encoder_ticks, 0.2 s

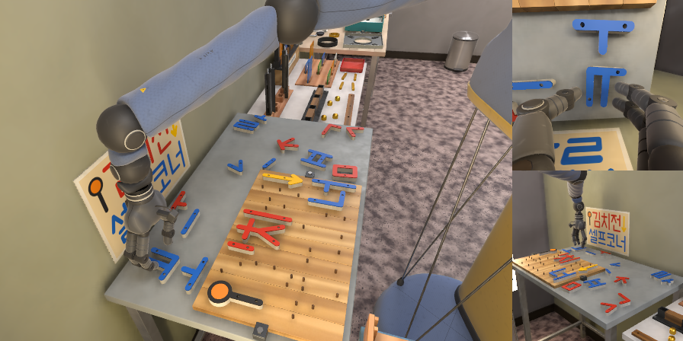R joints 82 -7 -111 35 -70 12 70, 969 113 52, 1 3 -100, 40 92 3, 55, tips 0 -39 177, 15 39 178, -15 38 178. Torso joints 822. Base. Camera 685 655 724, 4 -78 -62, -100 0 -5
2986,1965,788,2447,1247,2182,2840,55,0,-39,177,15,39,178,-15,38,178,822,0,0,2048

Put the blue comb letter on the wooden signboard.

2974,1956,782,2426,1255,2185,2831,55,0,-39,177,15,39,178,-15,39,178,822,0,0,2048
